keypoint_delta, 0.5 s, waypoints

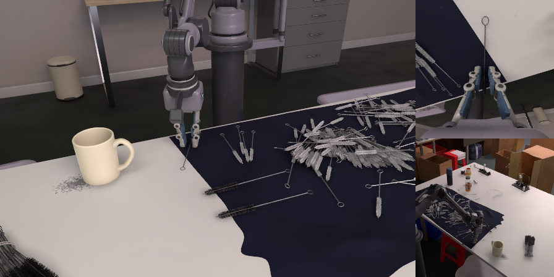R -56 374 658, 2 98 18, -99 0 13, 16. Camera 1150, -1 50 87, 100 3 0

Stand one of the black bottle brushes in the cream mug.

R500505500
